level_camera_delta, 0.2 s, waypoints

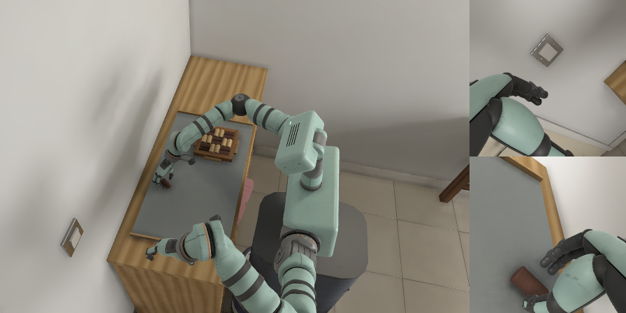R -204 1325 865, 0 100 0, -77 0 -64, 37, tips 13 14 104, 18 64 105, 4 64 105. L -98 912 365, 0 100 0, 98 0 -18, 81, tips 13 10 103, 18 -89 104, 3 -90 105. Base. Camera 1367, 5 80 60, 100 -7 0

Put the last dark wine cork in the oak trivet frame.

R500513500500500500493t500503500i500497500m500496500 L500500500500500500500 B500500500
